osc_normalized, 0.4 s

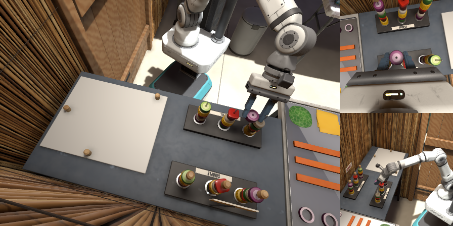R 491 504 186, 51 17 -84, 34 -94 1, 40. Camera 857 415 665, -39 -22 -89, -60 80 6

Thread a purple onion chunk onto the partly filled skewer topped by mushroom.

[-0.243, 0.236, -0.022, -0.003, -0.004, 0.064, 0.31]
